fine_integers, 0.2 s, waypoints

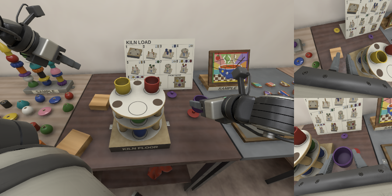R 462 37 177, 56 57 -61, 71 -70 0, 54. L 301 467 275, 64 3 -76, 5 -100 0, 19. Base. Head 32 43. Camera 111 44 468, 63 39 -68, 53 -85 0
46237,3736,17724,-23483,-9803,-11593,5407,30142,46722,27493,-29353,-732,-10712,1943,0,0,0,5548,7421

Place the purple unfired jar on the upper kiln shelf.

41580,5555,19724,-22865,-10622,-11295,4805,30239,46657,27548,-29426,-707,-10655,1943,5,0,-3,5560,7392
